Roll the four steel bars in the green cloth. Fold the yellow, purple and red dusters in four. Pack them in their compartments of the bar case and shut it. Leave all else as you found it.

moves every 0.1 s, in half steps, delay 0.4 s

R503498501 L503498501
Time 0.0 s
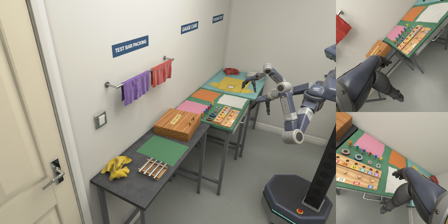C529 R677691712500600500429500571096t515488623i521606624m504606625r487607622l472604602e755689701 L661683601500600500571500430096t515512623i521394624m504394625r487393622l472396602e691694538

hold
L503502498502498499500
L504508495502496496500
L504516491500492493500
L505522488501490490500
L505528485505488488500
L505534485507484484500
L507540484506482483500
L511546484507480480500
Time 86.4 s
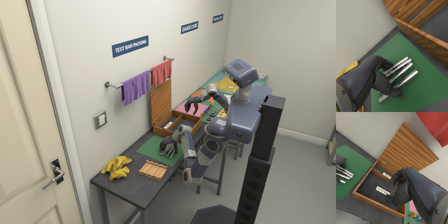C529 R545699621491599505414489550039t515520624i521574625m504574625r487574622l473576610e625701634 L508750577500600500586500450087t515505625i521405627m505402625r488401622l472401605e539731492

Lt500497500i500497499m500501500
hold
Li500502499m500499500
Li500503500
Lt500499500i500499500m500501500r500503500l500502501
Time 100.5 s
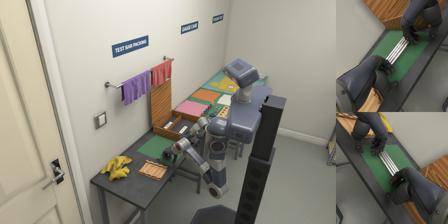C529 R533751583495600500400495508025t515527624i521567625m504567625r487567622l473569610e628718618 L511751551497600504557505418025t515473624i521433625m504433625r488433622l473431609e573735476

R499500498t501511495m500496499r500497500 L501502502t499502501i500501500m500501500r500503500l499504500
R498504497i500490497m500497500r500497500l500497500 L499502503t499502502i500502500m500501501r500503500l500503500
R496506498t501510497l500498500 L499504503t500500501i500503500
Rt502510496i499489497m500497500r500497500l500498500 L498504501t501494498i500505499m500502500r500502500l500502500
R497506499t502511496l500498500 L498506501t501490496i500507498m500503499r500502500l500502500
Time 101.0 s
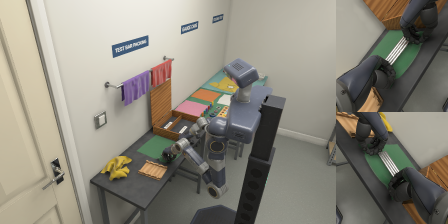C529 R531751583496600500400496508000t516546619i521558623m504559623r487561622l473563610e627719617 L510751552497600504557505418000t517452618i521443623m504440623r488439622l473437609e572735476

R497504499t502510496i499490497m500496499r500497500l500497500 L499506503t502488495i499508497m500504499r500502500l500502500
R497506499t502511495m500495498r500497500l500497500 L499506503t502486494i499509497m500504499r500502500
R496506500t503512495i499490496m501495499 L499506503r500502500l500502500
Ri499489496l500498500 L498506501t503486494i500510497m500503500r500502500l500502500
R498508501m501495498r500499500 Li500511496m500503499r500502500l500502500
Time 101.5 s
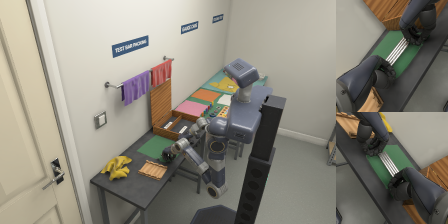C529 R530751583495600500400495508000t515549619i521554623m504556623r487556622l473559610e627719617 L510751552497600504557505418000t516454620i521445623m504443623r488443622l472441609e571735476

Rt503513494m500494498r500498500l500498500 L500506500t503486493m500503499r500502500l500502500
R500506500 Lt503485493i499512496m500503499r500502500l500502500
Ri499488496
Rt503514493i499488495 L502506499
Li498512495m501503499r500501500l500501500
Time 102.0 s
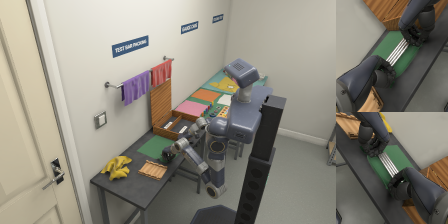C529 R530751583495600500400495508000t515549620i521554624m504556624r487553622l473555610e626719617 L509751553497600504557505418000t515452620i521445624m504447623r488446622l473444609e570735476

R502506499t503515493i498488495m501494497r500499500l500499500 Lt503485493
L502506499i498513495r500501500l500501500
hold
Lt504484492m500503499r500501500l500501500
hold
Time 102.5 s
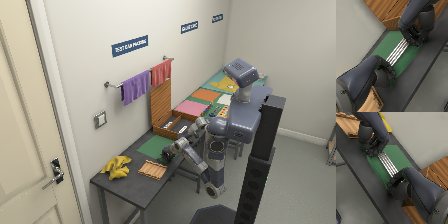C529 R529751583495600500400495508000t515549620i522553624m504555624r487552622l473554610e626719617 L509751553497600504557505418000t515451620i522446624m504448623r488448622l473446609e569735476

R500504500 L499504498
R501500502 L499502498499500498500t504483492i499514494
R499496503501500497500m500493497 L496496498m500503499
R499488503 L495490499r500501500l500501500
R498482504 L493484500
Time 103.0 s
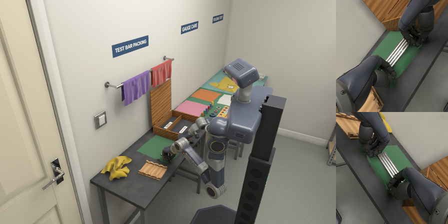C529 R530751583495600500400495508000t515549620i522553625m504556624r487551622l473553610e626719617 L509751553497600504557505418000t514452621i521446625m504449623r488449622l473447609e569735476

R495480503 L494480501m500504499
R491480505r500499500l500499500 L492480502t504483491
R491482508 L489482504499500498500
R489486509 L487484505i500516494
R486490508 L485488506r500501500
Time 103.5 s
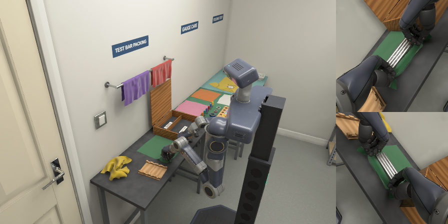C529 R529749584496600500400496508000t515550620i522554625m504555624r487551622l473553610e624719618 L508749553498600504557504418000t514451621i520445625m504449623r488450622l473448609e566735477

R485492511 L483492507l500501500
R484494509 L483496507t504483491m500503498
R486498508 L487498505
Lr500498500l500498500
L500498500
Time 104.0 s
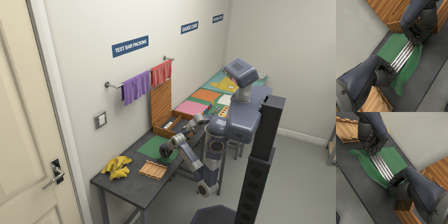C529 R526745586496600500400496508000t515550620i522554625m504555624r487550622l473552610e620718619 L505745555498600503557504418000t514451621i522446626m504450623r488451622l473448609e558735478

hold
Lt503488494i498513494m501502499
Lt501496498i498508497m501500500
Lt500503501i499504499m500498501
L502498496500502500500t500504501i499503499m500497501r500499500l500499500
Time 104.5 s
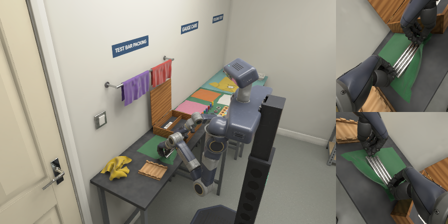C529 R523744588497600500400497508000t515550620i522554625m504555624r487550622l473552610e618717620 L502744556499600503557503418000t515450620i522446626m504450623r488450622l473448609e554735479

L506494494500506500500t499507502i500501500m499496502r500497500l499497500
L507490491501510502500t499512502i500496500m500493502r500493500l499494500
L507488489501514502500t499509502i500496500m500496501r500495500l500495500
L510488489500516500500t500510501i500493500m500494500r500492500l500493500
L512490488500516500500t500504501i499497500m500498500r500497500l500497500
L515494489501520502500t501505500i499495500m500495500r500495500l500494500
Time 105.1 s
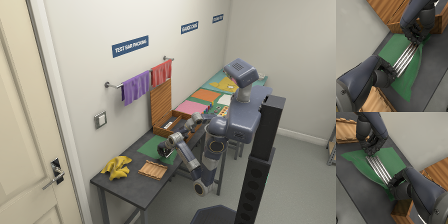C529 R523744588496600500400496508000t515550620i522554625m504555624r487550622l473552610e618717620 L502744556499600503555503417000t515455622i522446626m504447625r488448622l473446609e554735479

L516498488500524500500t501502500i499498500m500498500r500498500l500497500
L518498487500526500500t501503501i500497500m500495500r500496500l500495500
L519498489500528500500t500501501m500498500l500498500
L521500488500528500500t500503501i500497500m500496500r500496500l500497500
L519502489500528500500t500501500i500499500m500499500r500499500l500499500
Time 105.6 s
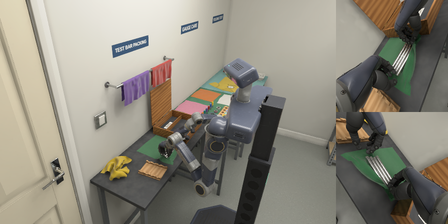C529 R523744588496600500400496508000t515550620i522554625m504555624r487550622l473552610e618717620 L505741553498600504542505409012t514467624i521439626m504440626r488440622l472438609e555735478

L519502489500528500500t500504500i500497500m500496500r500497500l500497500
L517502490500528500500t500500499i500500499m501500500r499500500l500500501
L514506492500524500500t500503500i500497500m500497500r500497500l500497500
L510512494500520500500
L509522495499512498500
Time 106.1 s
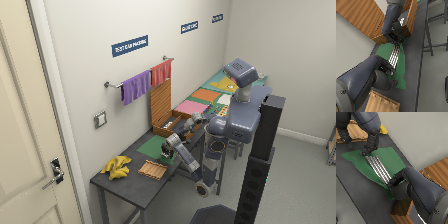C529 R523744588496600500400496508000t515550620i522554625m504555624r487550622l473552610e618717620 L510741551499600505517505402021t515471625i521435626m504435625r488435622l473433609e556735478

L506532494i500499500r500499500
L502532496500500500500
L502524499
L502514499
hold
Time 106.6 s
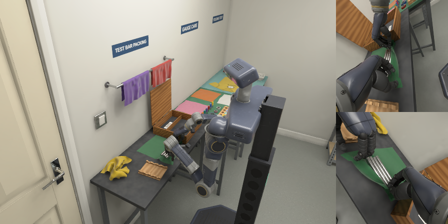C529 R523744588496600500400496508000t515550620i522554625m504555624r487550622l473552610e618717620 L513744549500600504496504400027t515474625i521432626m504432625r488432622l473430609e557735478

hold
hold
hold
L502500499
L502504499
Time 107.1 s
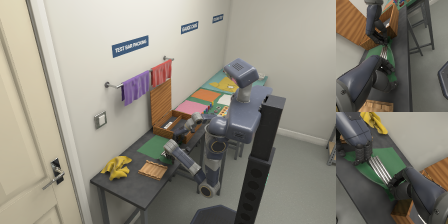C529 R523744588496600500400496508000t515550620i522554625m504555624r487550622l473552610e618717620 L513750549500600504497504400027t515474625i521432626m504432625r488431622l473429609e561735478

L502506499
L502506499
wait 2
Lt501501500
L502504499t501499500i500501500m500501500r500501500l500501500
hold
Lt501498500i500503500m500502500r500502500
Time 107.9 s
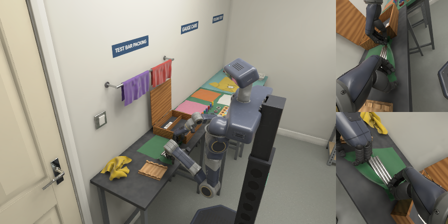C529 R523744588496600500400496508000t515550620i522554625m504555624r487550622l473552610e618717620 L513750549500600504497504400027t514474625i521432626m504432625r488431622l473429609e562735478

Lt501493498i500504499m500502499r500506500l500507500
Lt502483496i499509498m500504499r500506500
Lt502478493i499511497m500506498r500505500
Lt501486496i500507498l500502500
L501500497t500496499r500503500l500503500
L501502497t500504502i500500501m500500501r500503500
Lt500506503i500499501r500503500l500503500
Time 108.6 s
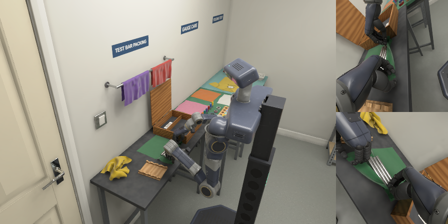C529 R523744588496600500400496508000t515550620i522554625m504555624r487550622l473552610e618717620 L514751549500600504496504400005t516459621i520441624m504437624r488438622l473436609e562735478

L502504499t499507503i500498501
Lt499505502r500502500l500502500
Li500498501m500500501r500502500l500502500
Lt499505502i500498501r500501500l499500500
Lt499508502i500496501m500498501r500496500l500496500
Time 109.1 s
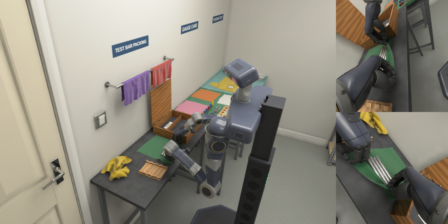C529 R523744588496600500400496508000t515550620i522554625m504555624r487550622l473552610e618717620 L513751549500600505496505400004t516460622i521443624m504439624r488442622l473440609e562735478

Lt499509502i500495501m500497501r500493500l500493500
Lt499510502i500495501r500493500l500494500
Lt499510503i500496501m500497501l500496500
L501504497i500498501m500499501r500500499l500499500
Lt499510502r500501500l500501500
L501506497t500507502i500502500m500502500r500502500
Lt500499500i500504499m500502499r500506500l500507500
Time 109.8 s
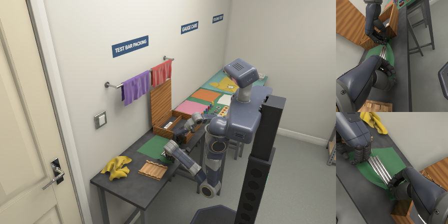C529 R523744588496600500400496508000t515550620i522554625m504555624r487550622l473552610e618717620 L514751549500600505496505400009t515463623i521438625m504438625r488437622l473435609e562735478

L501506497t501492498i500506498m500503498r500506500
Lt501487496i500508497m500504498
hold
Lt502486494i500507497m500504499
Lt502488495i500507498m500503499r500501500l500501500
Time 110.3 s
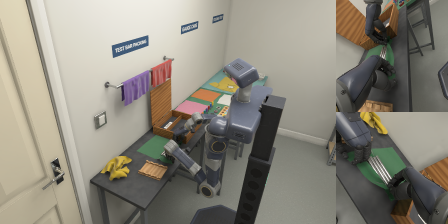C529 R523744588496600500400496508000t515550620i522554625m504555624r487550622l473552610e618717620 L514751549500600505497505400012t515465624i521438626m504438625r488439622l472437609e562735478

L502502499t502490496
L502504499t502492497i499506498r500502500l500501500
Lt501495499i499505499m500501501l500502500
L502506499t501498499i499503499m500500501r500502500
Lt501495498i500505499m500501500
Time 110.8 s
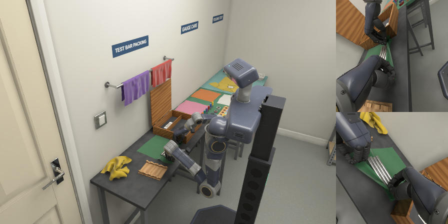C529 R523744588496600500400496508000t515550620i522554625m504555624r487550622l473552610e618717620 L513751549500600505497505400000t516453620i521445623m504444623r488444622l473442609e562735478

Lr500502500l500502500
L501504497t502487494i499509497m500503499l500501500
Lt503483492i499510496m501504499
hold
Li499511496
Lt504485493i499512496m500503499l500501500
hold
Lt504484492r500501500
Li499513495m500503499l500501500
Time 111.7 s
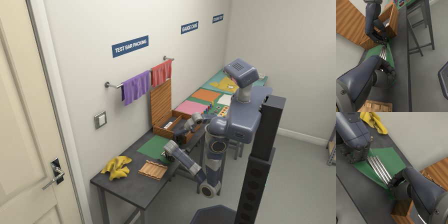C529 R523744588496600500400496508000t515550620i522554625m504555624r487550622l473552610e618717620 L513751549500600505496505400000t514451620i521445624m505447623r488447622l473445609e562735478

Ll500501500
Lr500501500
Lt504483492l500501500
hold
Lm500503499
L497502499i500513494m500504498r500501500
R498500501 L496498500i500514494l500501500
L496490500498500501500
R497500499 L495482503
R497500499 L491476505
R497500502 L488474507
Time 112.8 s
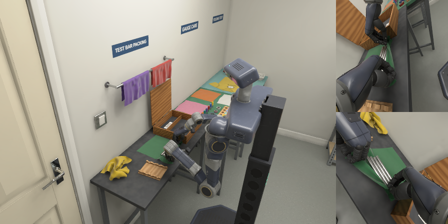C529 R523744588496600500400496508000t515550620i522554625m504555624r487550622l473552610e618717620 L513751549500600505496505400000t514451621i520446625m504448623r488449622l473447609e562735478

R497500502 L484476509
R497500502 L483480510
R497502502 L483484510
R497502502 L480488509
L478490513
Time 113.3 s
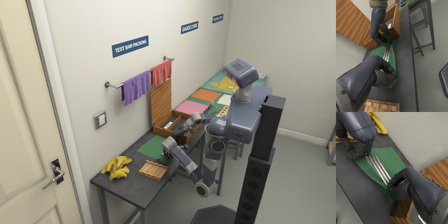C529 R522745589496600500400496508000t515550620i522554625m504555624r487550622l473552610e617717621 L510746550500600504496504400000t514451621i521446625m504448623r488450622l473448609e555735478

R498500501 L476492514
R497502502 L476496514
R497502502 L477502511
R497500502 L478506513
R496500500501500502500 L479508512
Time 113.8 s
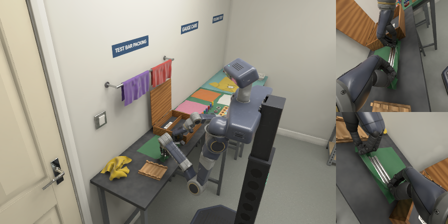C529 R521745590496600500400496508000t515550620i522554625m504555624r487550622l473552610e616717621 L504742554500600504496504400000t514451621i521446625m504448623r488450622l473448609e546733479

R496500500 L481510511
R498502501 L483512507
R498500501 L487510505
R500500500 L491510505
hold
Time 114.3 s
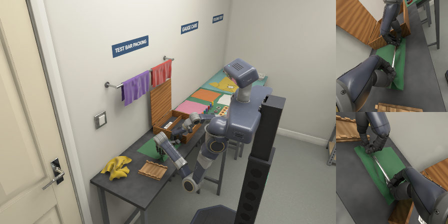C529 R519746590496600500400496508000t515550620i522554625m504555624r487550622l473552610e616717621 L497744558500600504496504400000t514451621i521446625m504448623r488450622l473448609e538731481

L500502500
hold
hold
R500500500
R497500502t503510495i498489495m500495498r500502500l499502500 L500498500t504487494i499511496m500502499r500499500l499498500
